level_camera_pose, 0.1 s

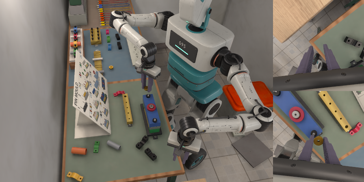R 57 958 925, 0 100 1, -78 -1 63, 28. L 196 1017 534, 0 100 1, -94 -1 35, 31. Base. Camera 1110, 0 73 69, 100 0 0
R514740481500600501422499563028 L549754383500600501406499535031 B500500500

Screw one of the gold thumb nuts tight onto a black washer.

R516742478500600500419500559000 L551755379500600500406500535031
